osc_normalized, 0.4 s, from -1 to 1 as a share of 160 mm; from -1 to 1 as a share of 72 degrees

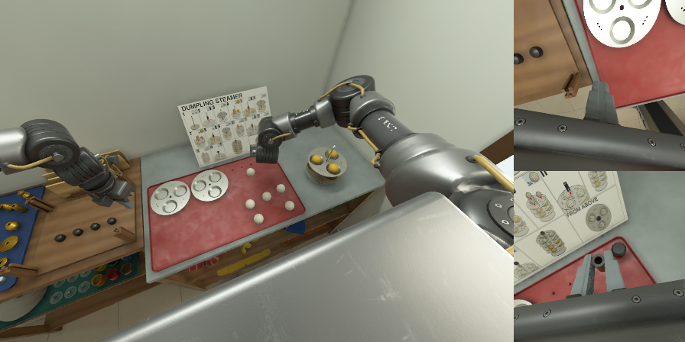R 629 -259 137, 69 -24 -68, -33 -94 0, 16. L 521 268 187, 0 0 -100, -50 -87 0, 0. Base. Head -22 54. Camera 118 -26 745, 54 -22 -81, -37 -93 0

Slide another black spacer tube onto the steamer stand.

[-0.199, -0.325, 0.192, -0.001, 0.000, 0.017, 0.84, 0.000, 0.000, 0.000, 0.000, 0.000, 0.000, 0.99, 0.000, 0.000, 0.000, 0.000, 0.000]
